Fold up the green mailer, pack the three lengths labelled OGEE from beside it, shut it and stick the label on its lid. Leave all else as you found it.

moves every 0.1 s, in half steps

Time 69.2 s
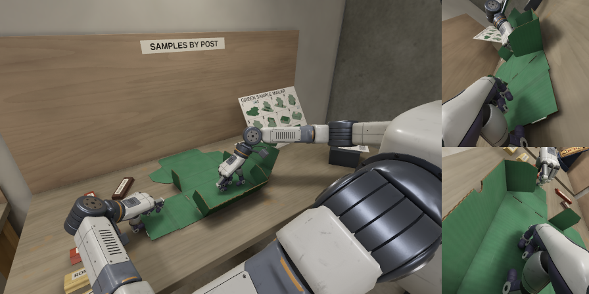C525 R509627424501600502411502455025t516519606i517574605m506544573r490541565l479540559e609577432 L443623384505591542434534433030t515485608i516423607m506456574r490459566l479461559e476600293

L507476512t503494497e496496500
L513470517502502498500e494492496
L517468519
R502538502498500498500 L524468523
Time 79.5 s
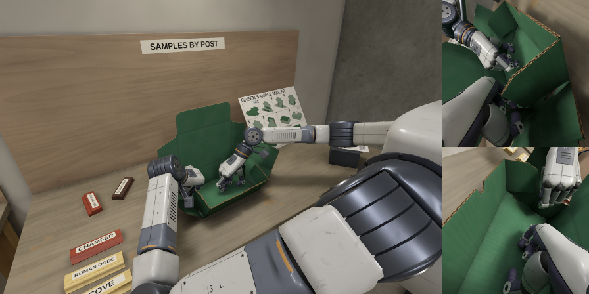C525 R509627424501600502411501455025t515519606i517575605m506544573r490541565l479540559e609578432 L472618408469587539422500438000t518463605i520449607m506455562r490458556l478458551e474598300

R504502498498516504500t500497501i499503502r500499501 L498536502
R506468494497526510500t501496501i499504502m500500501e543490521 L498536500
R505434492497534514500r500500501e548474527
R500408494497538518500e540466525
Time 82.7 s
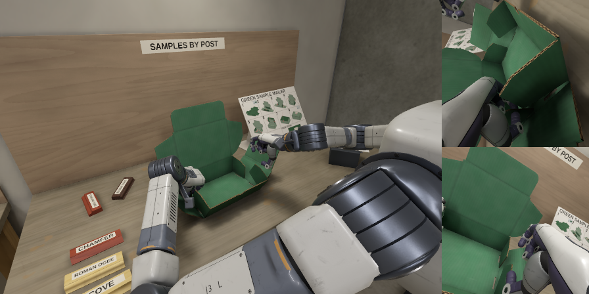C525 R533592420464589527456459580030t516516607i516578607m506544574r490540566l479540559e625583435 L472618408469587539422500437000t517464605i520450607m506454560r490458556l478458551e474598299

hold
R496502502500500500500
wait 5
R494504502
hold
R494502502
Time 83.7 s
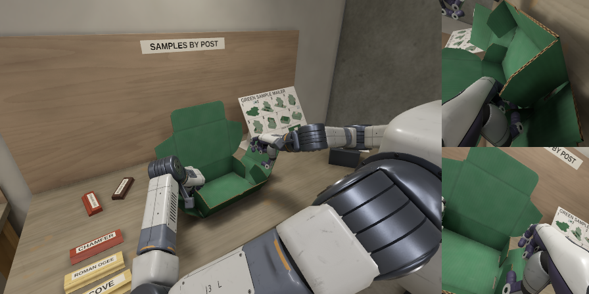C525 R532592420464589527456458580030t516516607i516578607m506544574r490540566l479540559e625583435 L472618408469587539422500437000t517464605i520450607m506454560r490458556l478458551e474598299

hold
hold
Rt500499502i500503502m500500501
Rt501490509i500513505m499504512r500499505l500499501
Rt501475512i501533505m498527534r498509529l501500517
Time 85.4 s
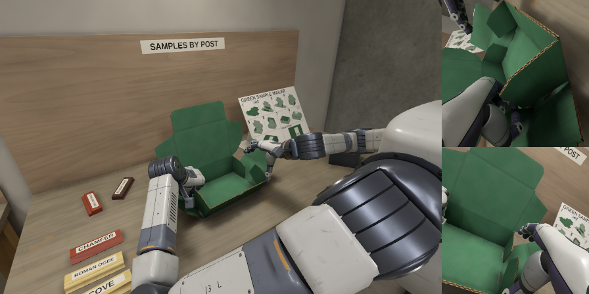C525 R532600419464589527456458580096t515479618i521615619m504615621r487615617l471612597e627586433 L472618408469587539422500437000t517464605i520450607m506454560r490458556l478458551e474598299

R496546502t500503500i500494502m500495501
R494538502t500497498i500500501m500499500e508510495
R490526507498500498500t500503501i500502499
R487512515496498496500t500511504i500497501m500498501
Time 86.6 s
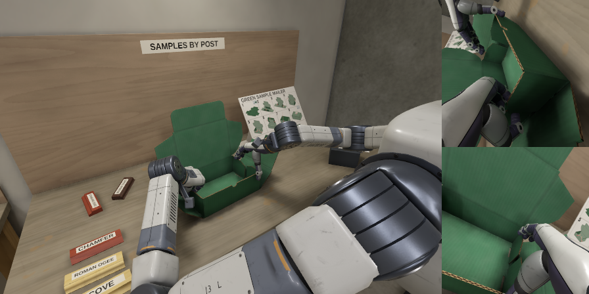C525 R524607430475597507449481584096t515478618i521614620m504614621r487615617l471612597e626584435 L472618408469587539422500437000t517464605i520450607m506454560r490458556l478458551e474598299

R493516512485496491500
R496520506485496489500t500501500
R498526504485498489500
R498528502m500500501
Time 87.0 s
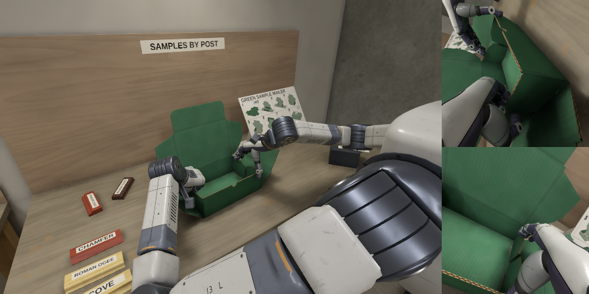C525 R525607430479598501447488584096t515479618i521614620m505616619r487615617l471612597e625583435 L472618407469587539422500437000t516464605i520450607m506454560r490458556l478458551e475598300

Rt500501500
Ri500499500m499501500r500496502l500496503
Rt500505502i500496502m499499501r500495503l500495503
Rt500509503i500494502m499498501 Lt502488494i502511493m500500502
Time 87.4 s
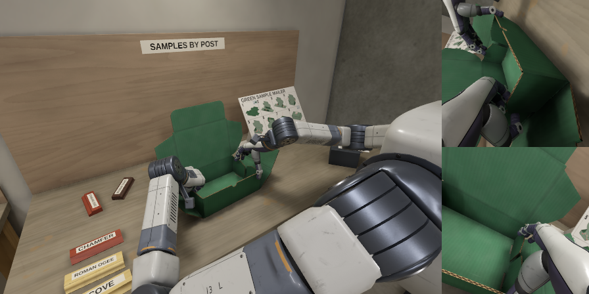C525 R525607430479598501447488584096t515481619i521611621m504617617r488611619l472608600e625583435 L472618407469587539422500437000t516464605i520450607m506454560r490458556l478458551e475598300

R498526504t500515505i500492503m500496503 L498528502t501496498i501504498m500500501
R500528504t500513504m500495503 L498522502t500501500i500499500
R500530504t500510503 L498516502t501504501i500497500
Rt500507501l500500501 L496512504t501505501i499494500
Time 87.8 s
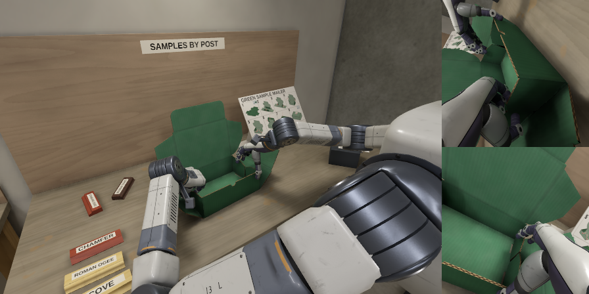C525 R525608430479598501447488584096t516489622i521604623m505619617r488610620l471607600e625584435 L473619407469587538422500438001t516467606i520448607m506454560r490458556l478458551e474598300

Rt499508503i500497502m499490506r500495502l501496503 L494506504t500516500i498481500m500501505r500501502l500500503
Rt499504502i500499502m499491506 L494494504t499518502i497477501m500504509r500502506l500501503
Rt499502501i500500501 L496456502501498492500t499511500m500502514r500500505l501502506
Rt499500500i500502499 L496416502503496486500t500504500m500501510r500501503l500501503
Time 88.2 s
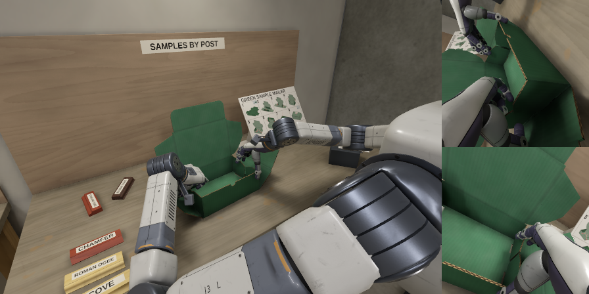C525 R525608430479598502447487584096t515488622i521603625m505619618r488605622l472603603e625584435 L473613407472588538422502437027t515483607i517425608m506457572r490459562l479460556e474597300

Rt500499500m499492504 L489388491505496482500i499497500m500499507r500500502l500500503
Ri500504498m499493504 L478386477505496480500m500500502r500500502l500500502
Rt500499500 L461398458505496480500m500499500r500500502
L446414445505494480500m500500499r500500502
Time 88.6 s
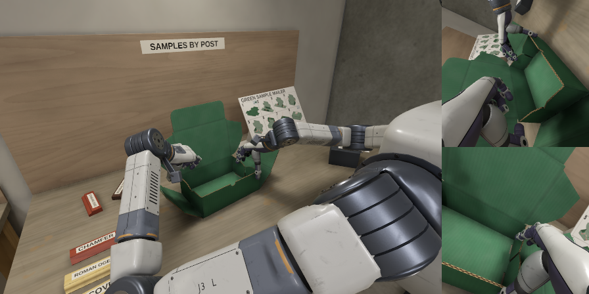C525 R525608430478598502447487584096t515485622i521602625m506618618r488605622l472603603e626584435 L469592401482590541425514435029t516484607i516423608m506456575r490459564l478460558e470590299

L426440435505494480500l501500501
L409464432505494480500r500500502
Ri500505498 L399488432505496480500r500501501l500501501
L396504435505496482500
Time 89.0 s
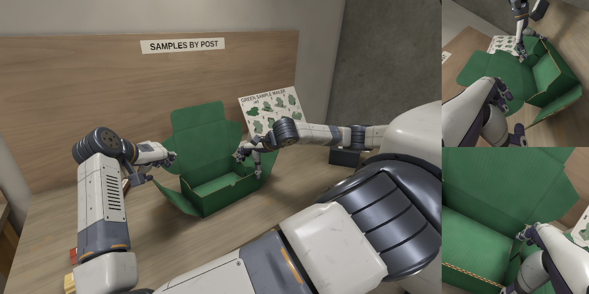C525 R525608430478598502447487584096t515485622i520602625m506618618r488605622l472603603e626584435 L453584387492590543430526433029t516484607i516423608m506457574r490460566l479461559e468585290

Rt500500499 L400532436511492479500
L412560444517490477500
L441594454519492479500
Rm498494504 L470610470515496485500
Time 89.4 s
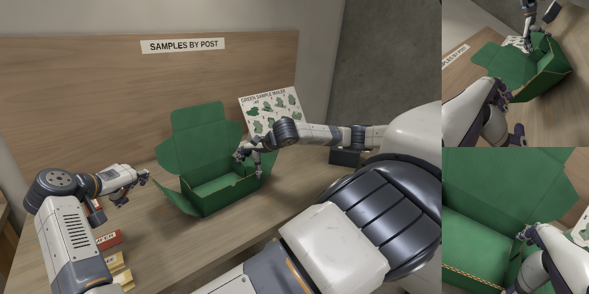C525 R525608430478598502447486584096t515484620i520603625m505618618r488605622l472603603e626584435 L439596377502585553438542434029t516484607i516423608m506457574r490460566l478461560e471589283

R500528504 L495604484511498489500
L502582494508498493500
L504550500
L500524502500500498500
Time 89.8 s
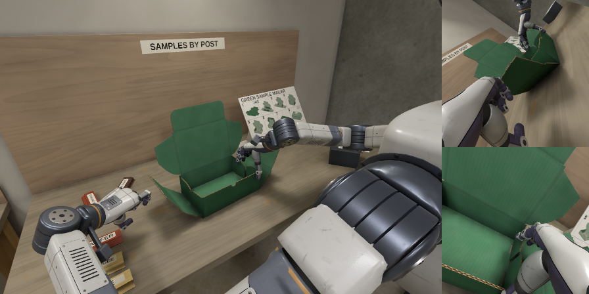C525 R525608430478598502447487584096t515484620i520603625m505619618r488605622l472603603e626584435 L440609375505582557441548436029t516484607i516423608m506457574r490460566l478461560e477597281

hold
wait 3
Lt500500501i500499502
Lt502504508i500493510m500499511r500501505l501500501
Lt504513515i501482516m499489532r499499524l501502514
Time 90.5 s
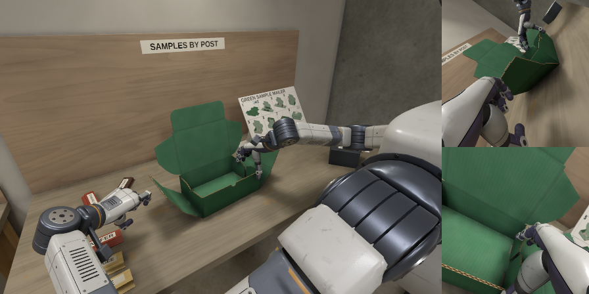C525 R525608430478598502447487584096t515484620i520603625m505619618r488605622l472603603e626584435 L440609375505582557441548436031t516485610i516420612m506457577r490461567l479461560e477597281

Lt499523514i503477512m498460546r497473550l499490538
Lt498523507i505484506m498441536r496442548l493458546
Lt498513502i502494502m499451516r498442527l492438526
Lt499505500i502498500m500478501r500461504l495451504
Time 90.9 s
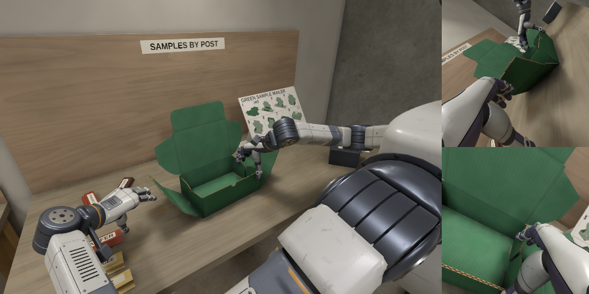C525 R525608430478598502447487584096t515484620i520603625m505619618r488605622l472603603e626584435 L440609375505582557440548436096t516510624i520396625m504402626r487410624l473422610e477597281

Lt499502499i501498499m500492499r501483498l499475493
Ll500491496
L511504519502500496500t499488501i501509500m500512500r500510499l500505503
L539500544507500492500t500483501m500512500r500511500l500506503
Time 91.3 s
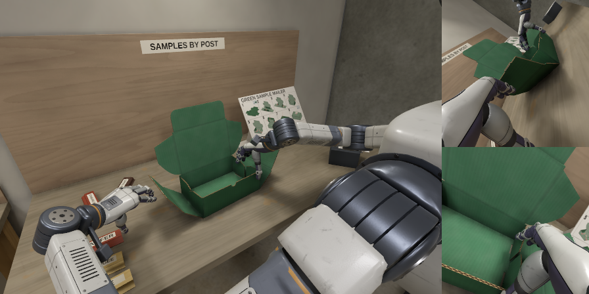C525 R525608430478598502447487584096t515484620i520603625m505619618r488605622l472603603e626584435 L440609375506582557441549436094t515509623i521400626m504398625r488397622l472399604e477598281

L562494562515502485500t500484501i500509499m500512500r500511500l501508504
L566482566525508478500t500487500i500509499m500512500r500512500l501507503
L562476564528512474500t500493500i500510500m500512500r500511500l500511502e521538543
L562478566526516472500t500494500i500502500m500501500r500506500l500507501e519534549
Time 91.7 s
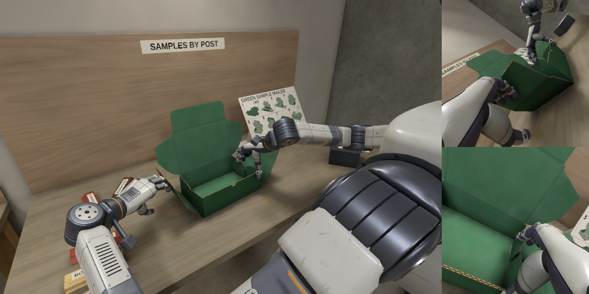C525 R525608430478598502447487584096t515484620i520603625m505619618r488605622l472603603e626584435 L453605386518572567445564446059t515490624i521415625m504416625r488414622l473411609e481605287

L567484568519516479500t501485499i500505500m500501500r500504500l500505500
L566490564509514487500t501476496i500510499m500503499
L562496560502512496500t501477495i500513499m500507499
L556504555500510500500t499512501i500498500m500502500
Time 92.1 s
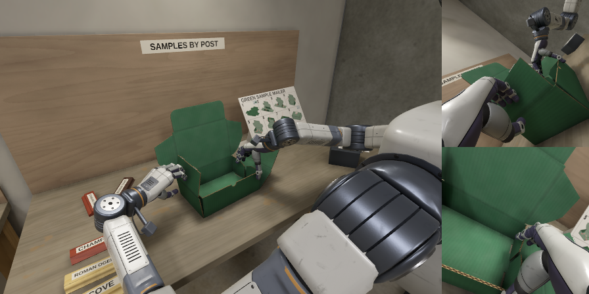C525 R525608430478598502447487584096t515484620i520603625m505619618r488605622l472603603e626584435 L467602397531564570448573456030t516467621i521426625m504419625r488418622l472416609e484609295

L545512547496508504500i500492501
Rt500496499i501510495m499495503r500510495l499509494 L533518538491504511500i500488501
R500528504t500500501i501506498m499493504r500500499l499503498 L522524529483502519500i500491501
Rt500497498i501509495m498494502r500507496l500506496 L515526521476500530500i501494500
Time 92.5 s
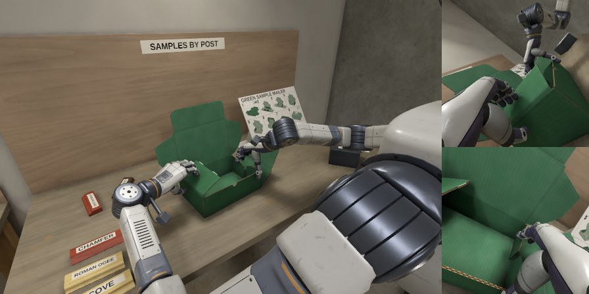C525 R525608430478598502447487584096t515482620i521607624m506620618r488610619l472609599e626584435 L474604404530569566442568455054t515487624i520416625m504419625r488418622l472416609e484609299

Rt500498498i500509495m498494503 L509526515472500534500i501498500
Rm497492504 L507524514472500534500
Rm497491505l500501499 L505518510481500523500i501502500
Rm497490506 Li500503500
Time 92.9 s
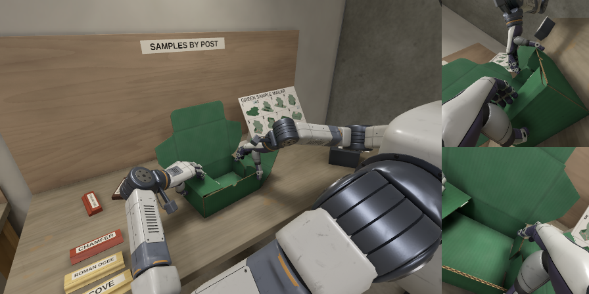C525 R525608430479598502447487584096t515480618i521612621m506620617r487614617l472611597e626584435 L476608405514583554430547446056t515488624i521414625m504419625r488418622l472416609e479604299

Rm496489506 Li500504500
Rm496487506l499502498
R496504504500500500500m496486506 L496504504i500504500
Rm497485506 Li500505500
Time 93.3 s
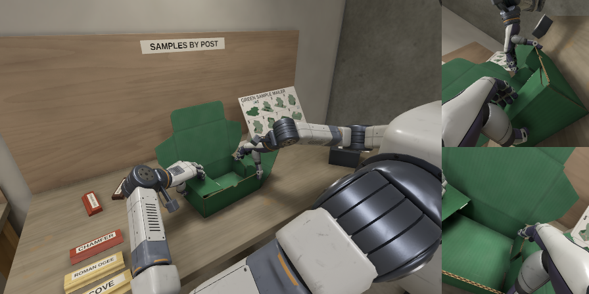C525 R525607430478597503447485584096t515480618i521612621m504618620r487615617l472609599e626584435 L476608405513584553429545446055t515488624i521415625m504419625r488418622l472416609e479604299

R496506504496500498500m498486505 Li501506500
hold
Rt500500501m500492502
R502514498 L498504502498500502500i500505500
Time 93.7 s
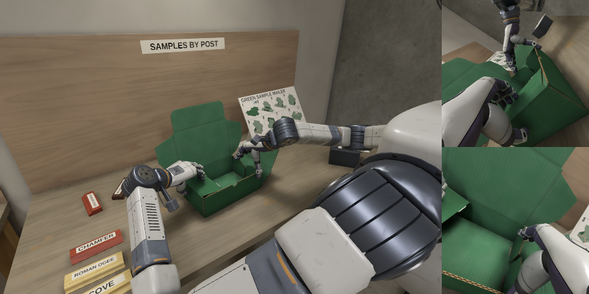C525 R524607431477597504447485583096t515479618i521613621m502613622r487615617l472609599e626583435 L476608406513584553429545446054t515488624i522417625m504419625r488418622l472416609e479604299

R504520498492500495500m501492501 L500508502493500508500
R506526498487500491500 L502512504487500517500i499505500
R508532497485500489500t501501500 L504514504483500521500i499505500
R506536498485500489500 L504516506481500523500
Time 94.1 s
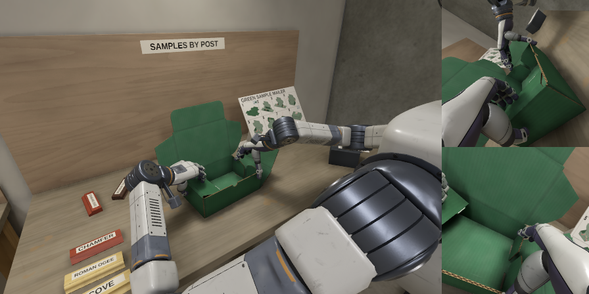C525 R525607430479598501447488584096t515479619i521613621m505617620r487615617l472609599e626583435 L477609405505588548426536443053t515488624i520419625m504419625r488418622l472416609e478602300

R504536498t500501500 L505520508476500528500
R502534500487500491500m498486505 L507524510474500532500
R502534500m497485505 L507526512472500534500i501501500
Rm497483506 L505524510474500530500
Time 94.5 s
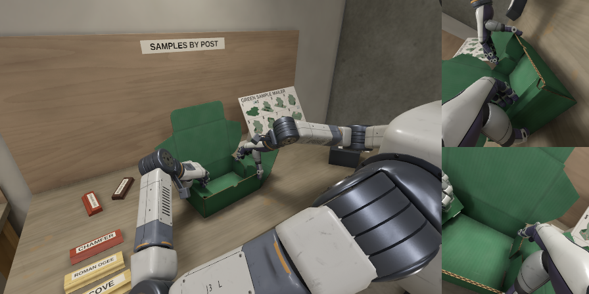C525 R526607430479598500447488584096t515480619i521613621m506619618r487615617l472609599e626584435 L478613406487593534421511440052t515488624i520421625m504419625r488418622l472416609e474598303

L499516508483500519500
Rm496482506 L496510506i501500500
Rm496481507 L496506504
Rm496480507 Li501499500
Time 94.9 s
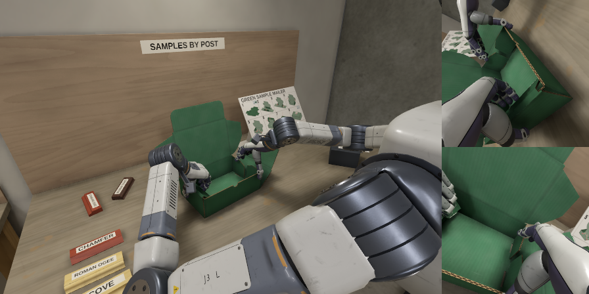C525 R525607430479598501447488584096t515480619i521613621m505619618r487615617l472609599e626584435 L478614406479594527421500439053t515488624i521421625m504419625r488418622l472416609e474596306

Rm497479507 Lt500497500i500501500m500502500r500502500l500502500
Rm497478507 L498512504500498500500t500495500i500501500m500505500r500505500l500505500
Rm497477507l500502498 L498522500500496500500t500495500i499500500r500505500l500505500
Rm497476506 L498528498498496500500t500496500m500505500r500505500l500505500
